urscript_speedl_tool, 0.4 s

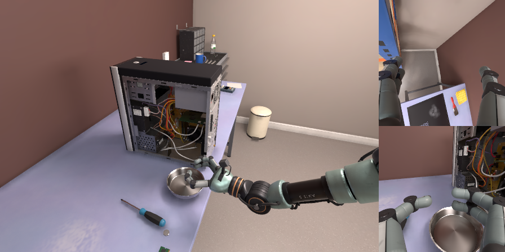R 6 471 499, -85 2 53, 53 -2 85, 30, tips 0 -24 129, 12 23 130, -12 23 130. L -424 -45 -550, -61 73 -30, -76 -43 49, 126, tips 0 75 145, 12 -74 147, -12 -74 147. Camera 631, 0 52 85, 100 -1 0

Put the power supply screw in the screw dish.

speedl(in_tool([0.125, 0.218, -0.083, 0.32, 0.14, 0.07]), a=5) # right
rq_move(208) # right
set_thumb([0.000, 0.017, -0.004]) # right
set_index([0.000, -0.011, -0.004]) # right
set_middle([0.000, -0.011, -0.004]) # right
speedl(in_tool([0.000, 0.000, -0.001, 0.00, 0.00, 0.00]), a=5) # left
rq_move(0) # left
set_thumb([0.000, 0.000, 0.000]) # left
set_index([0.000, 0.000, 0.000]) # left
set_middle([0.000, 0.000, 0.000]) # left
